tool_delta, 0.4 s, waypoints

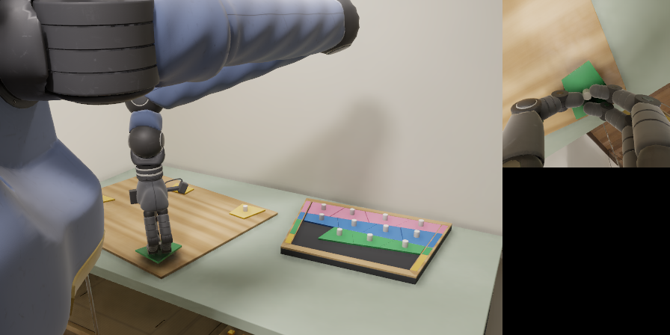R -225 568 1044, 3 100 -3, 34 -4 -94, 3, tips 0 -15 158, 15 14 161, -15 7 158. Base. Camera 600, 0 33 94, 100 0 0

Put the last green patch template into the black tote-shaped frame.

R569505477501499557497t500502499i500495498m500502501 B500500500
